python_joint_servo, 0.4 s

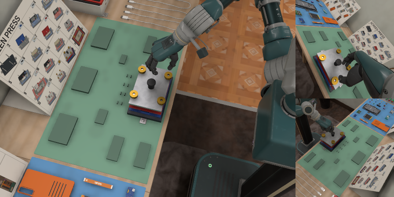R joints 131 64 -113 129 -89 60 -143, 446 -130 146, 0 0 -100, 87 50 1, 37, tips 15 21 124, 24 72 125, 6 73 125, -10 40 66, -21 39 59. Torso joints 590. Base. Camera 351 498 1051, 11 -48 -87, -97 -26 2
arm.servo_j([2.278, 1.123, -1.965, 2.248, -1.562, 1.045, -2.496])
arm.gripper.move(0.037)
arm.move_thumb(0.015, 0.021, 0.124)
arm.move_index(0.024, 0.072, 0.125)
arm.move_middle(0.006, 0.073, 0.125)
arm.move_ring(-0.010, 0.040, 0.066)
arm.move_little(-0.021, 0.039, 0.059)
torso.move(0.590)
base.move(0.000, 0.000, 0.000)

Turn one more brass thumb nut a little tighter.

arm.servo_j([2.196, 1.250, -2.010, 2.340, -1.672, 1.003, -2.546])
arm.move_index(0.024, 0.073, 0.125)
base.move(0.000, 0.000, 0.001)
